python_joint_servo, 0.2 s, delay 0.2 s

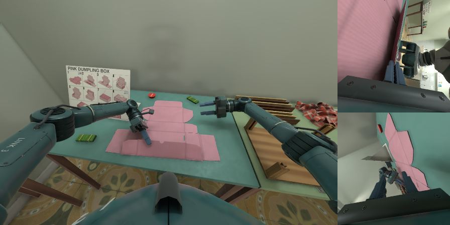R joints 58 35 -59 44 141 -76 3, 597 -191 97, 13 95 -27, -21 -24 -95, 44. L joints 74 22 -105 53 147 -97 -54, 417 94 44, -73 -51 -45, -55 5 83, 3. Torso joints 375. Base. Head 0 42. Camera 110 -1 510, 74 0 -67, 0 -100 0
right.servo_j([1.007, 0.614, -1.028, 0.769, 2.456, -1.318, 0.047])
right.gripper.move(0.044)
left.servo_j([1.299, 0.389, -1.840, 0.925, 2.562, -1.687, -0.940])
left.gripper.move(0.003)
torso.move(0.375)
base.move(0.000, 0.000, 0.000)
head.move(-0.001, 0.734)

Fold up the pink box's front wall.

right.servo_j([1.008, 0.616, -1.028, 0.773, 2.456, -1.318, 0.050])
left.servo_j([1.348, 0.571, -1.809, 1.250, 2.494, -1.489, -0.927])
left.gripper.move(0.000)
head.move(-0.004, 0.734)
